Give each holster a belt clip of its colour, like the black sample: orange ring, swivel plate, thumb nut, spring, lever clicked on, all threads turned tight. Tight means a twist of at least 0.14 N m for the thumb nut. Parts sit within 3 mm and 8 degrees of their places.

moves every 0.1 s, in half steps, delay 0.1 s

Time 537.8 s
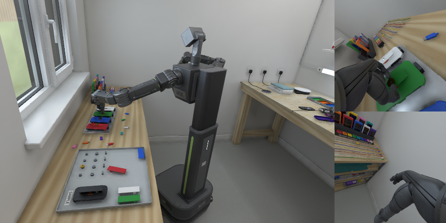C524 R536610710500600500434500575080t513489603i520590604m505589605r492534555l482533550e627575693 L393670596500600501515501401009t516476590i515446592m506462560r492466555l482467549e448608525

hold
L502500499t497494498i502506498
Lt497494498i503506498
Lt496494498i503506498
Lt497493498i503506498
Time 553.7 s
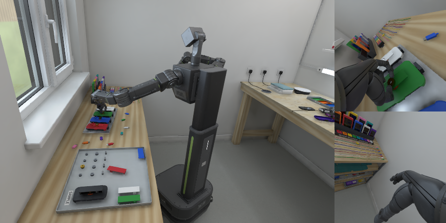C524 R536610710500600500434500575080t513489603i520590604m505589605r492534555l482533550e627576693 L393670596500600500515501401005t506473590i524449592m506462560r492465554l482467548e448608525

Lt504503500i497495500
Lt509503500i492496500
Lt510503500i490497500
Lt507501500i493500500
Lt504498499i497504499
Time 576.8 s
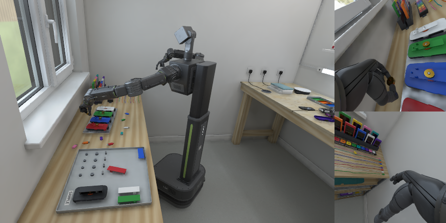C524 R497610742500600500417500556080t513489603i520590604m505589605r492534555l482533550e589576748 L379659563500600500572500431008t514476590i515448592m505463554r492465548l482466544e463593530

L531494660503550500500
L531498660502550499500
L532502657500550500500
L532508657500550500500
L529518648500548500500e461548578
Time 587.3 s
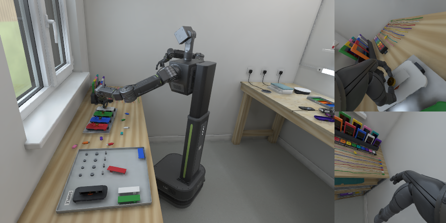C524 R497610742500600500417500556080t513489603i520590604m505589605r492534555l482533550e589576748 L390670621501600500516499401012t512478591i519444593m505463560r491466554l482466548e451613556

Lt503497499i498505499
Lt501493499i501509498
Lt498493499i501508498
hold
hold
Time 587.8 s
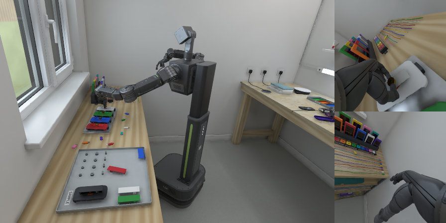C524 R497610742500600500417500556080t513489603i520590604m505589605r492534555l482533550e589576748 L390670621501600500516499401008t515476591i515448592m505463560r491466554l482466548e451613556

Lt497494498i502507497
Lt497494498i504507497
Lt496493498
Lt496493498i503508497
Lt497492498i502508497
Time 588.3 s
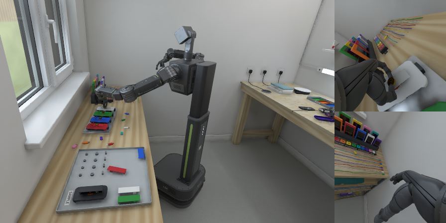C524 R497610742500600500417500556080t513489603i520590604m505589605r492534555l482533550e589576748 L390670621501600500516499401007t511475591i519448593m505462560r491466554l482466548e451613556

Li501508497
Lt497498500i502503500
Lt497501500i502500500
Lt496503500i502497500
Lt498503499
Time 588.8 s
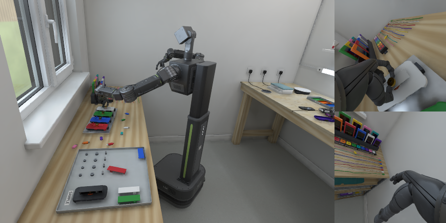C524 R497610742500600500417500556080t513489603i520590604m505589605r492534555l482533550e589576748 L390670621501600500516499401005t505474591i525450593m505462560r491466554l482466548e451613556

Lt503503500i497495500
Lt509503500i492495500
Lt512503500i489496499
Lt509501499i492500499
Lt505498499i497504499
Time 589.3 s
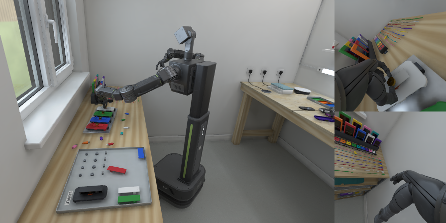C524 R497610742500600500417500556080t513489603i520590604m505589605r492534555l482533550e589576748 L390670621501600500516499401013t513478591i516444592m505462560r491466554l482466548e451613556

Lt501494499i500507499
Lt500493499i501508498
Lt498494499i501507498
hold
Lt497494499i502506498
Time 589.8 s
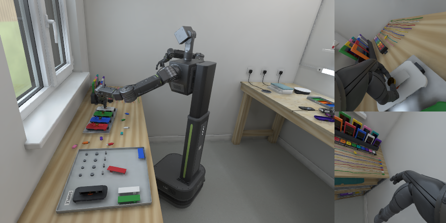C524 R497610742500600500417500556080t513489603i520590604m505589605r492534555l482533550e589576748 L390670621501600500516499401008t515476591i515448592m505463560r491466554l482466548e451613556

Lt497494498i503507497
Lt496494498i503507497
Lt496493498i503508497
Li503508497
Lt498492498
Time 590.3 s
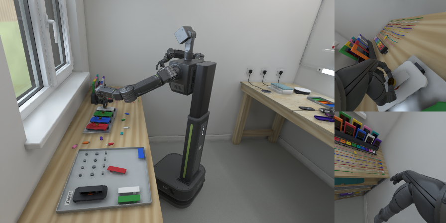C524 R497610742500600500417500556080t513489603i520590604m505589605r492534555l482533550e589576748 L390669621501600500516499401007t510475591i520449593m505462560r491466554l482466548e451613556

L502500499t499492498i500508497
Lt497499500i502501500
Lt496502500i502498500
Li502496500
Lt501503500i499496500
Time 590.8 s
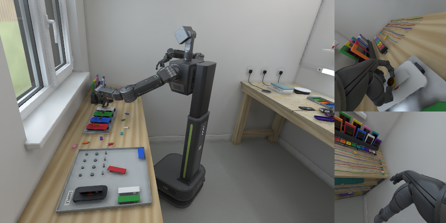C524 R497610742500600500417500556080t513489603i520590604m505589605r492534555l482533550e589576748 L390670621501600499516499401005t504474591i525450592m505462560r491466554l482466548e451613556

Lt507503500i494495500
Lt511503500i490496500
Lt510503500i491497500
Lt506500499i495502499
Lt503496499i499506499
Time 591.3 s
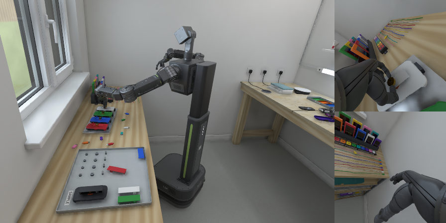C524 R497610742500600500417500556080t513489603i520590604m505589605r492534555l482533550e589576748 L390670621501600500516499401013t515478591i515444592m505462560r491466554l482466548e451613556

Lt501493499i501509498
Lt499493499i501508498
Lt498494499
Lt497494498
Lt497494498i503506497
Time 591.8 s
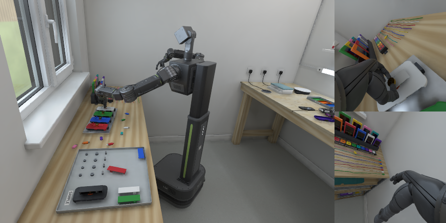C524 R497610742500600500417500556080t513489603i520590604m505589605r492534555l482533550e589576748 L390669621501600500516499401008t515475591i515448592m505463560r491466554l482466548e451613556

Lt497494498i504507497
Lt496493498
Lt496493498i502508497
Lt497492498i501508497
Li501508497
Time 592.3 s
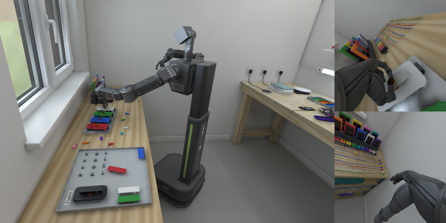C524 R497610742500600500417500556080t513489603i520590604m505589605r492534555l482533550e589576748 L390669621501600500516499401006t509475591i521449593m505462560r491466554l482466548e451613556

Lt497498500i502502500
Lt496501500i502499500
Lt496502500i502497500
Lt499503500i501496499
Lt505503500i497495500
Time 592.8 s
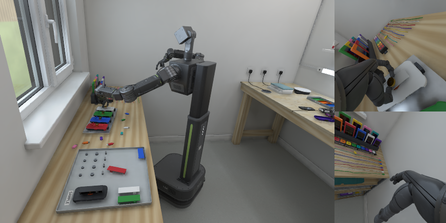C524 R497610742500600500417500556080t513489603i520590604m505589605r492534555l482533550e589576748 L390670621501600499516499401007t503475591i525449592m505462560r491466554l482466548e451613556

Lt510503500i492496500
Lt512503500i490497500
Lt508501499i493500499
Lt503497499i497504499
Lt501494499i500508499
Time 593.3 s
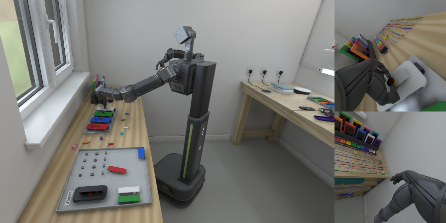C524 R497610742500600500417500556080t513489603i520590604m505589605r492534555l482533550e589576748 L390670621501600500516499401012t516478590i515444592m505462560r491466554l482466548e451613556

Lt500493499i501509499
Lt498495499i501507498
hold
Lt497494498i502506497
Lt497494498i503507497
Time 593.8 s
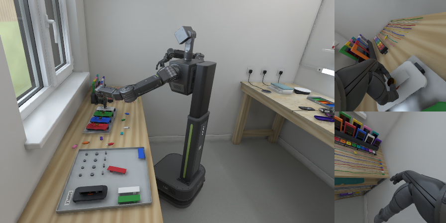C524 R497610742500600500417500556080t513489603i520590604m505589605r492534555l482533550e589576748 L390669621501600500516499401008t515476591i515448593m505463560r491466554l482466548e451613556

Lt496493498i504507497
Lt496493498i503507497
Li502508497
Lt498492498i501508497
hold
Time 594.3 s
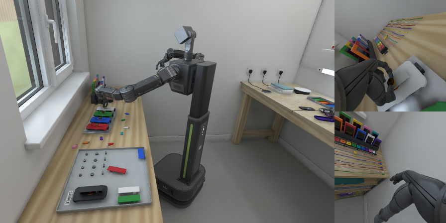C524 R497610742500600500417500556080t513489603i520590604m505589605r492534555l482533550e589576748 L390669621501600500516499401006t508474591i522450593m505462560r491466554l482466548e451613556

Lt496499500i502500499
Lt496502500i503497500
hold
Lt502503500i498496500
Lt508504500i493495500
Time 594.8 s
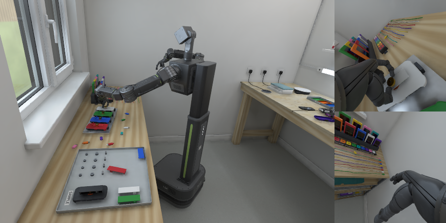C524 R496610742500600500417500556080t513489603i520590604m505589605r492534555l482533550e589576748 L390670621501600500516499401007t503475591i526448592m505462560r491466554l482466548e451613556

Lt512503500i490496500
Lt510502500i492499500
Lt505499499i496503499
Lt501495499i499507499
Lt500493499i501509498
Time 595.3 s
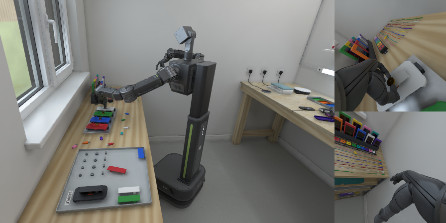C524 R497610742500600500417500556080t513489603i520590604m505589605r492534555l482533550e589576748 L390670621501600500516499401011t516477590i515446592m505462560r491466554l482466548e451613556

Lt499494499
Lt498494499
Li502506497
Lt497494498
Lt496494498i503507497
Lt496493498i503507497
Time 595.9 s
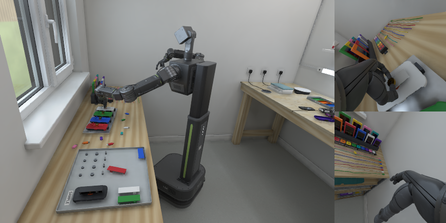C524 R497610742500600500417500556080t513489603i520590604m505589605r492534555l482533550e589576748 L390669621501600500516499401007t514475591i516448593m505462560r491466554l482466548e451613556

Lt496492498i503508497
Li502508497
Lt499492498i500508497
Lt498499500i502501500
Lt496502500i502498500
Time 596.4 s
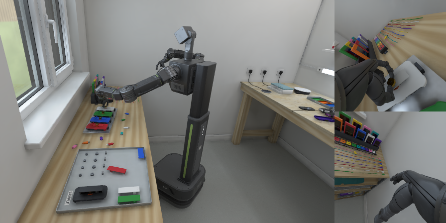C524 R497610742500600500417500556080t513489603i520590604m505589605r492534555l482533550e589576748 L390669621501600500516499401004t507474591i523451593m505462560r491466554l482466548e451613556

Li502497500
Lt500503500i500496500
Lt506503500i496495500
Lt511503500i491496500
Lt511502500i490497500
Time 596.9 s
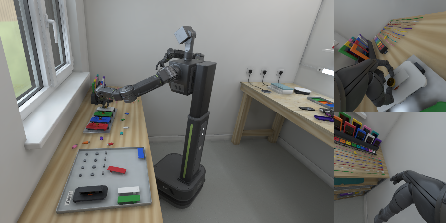C524 R497610742500600500417500556080t513489603i520590604m505589605r492534555l482533550e589576748 L390670621501600500516499401009t506476591i524446593m505462560r491466554l482466548e451613556

Lt507500499i494501499
Lt502497499i498505499
Lt500494499i500508498
Lt499493499i501508498
hold
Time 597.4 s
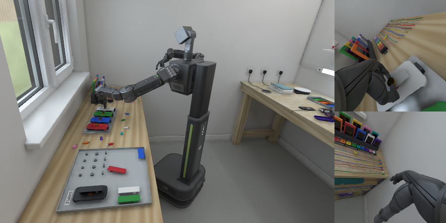C524 R497610742500600500417500556080t513489603i520590604m505589605r492534555l482533550e589576748 L390670621501600500516499401008t516476590i515447592m505463560r491466554l482466548e451613556

Lt498494498
Lt497494498i502507497
Lt496494498i503507497
Lt496493498i504507497
Lt496493498i504508497
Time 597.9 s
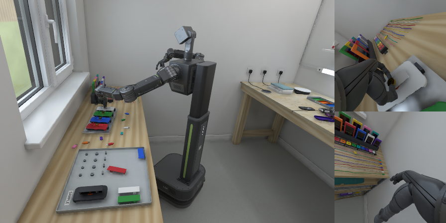C524 R497610742500600500417500556080t513489603i520590604m505589605r492534555l482533550e589576748 L390669621501600500516499401007t513475591i517448593m505462560r491466554l482466548e451613556

Lt497492498
Lt498492498i500508497
Lt497498500i502502500
Lt497500500i503500500
Lt496502500i503497500
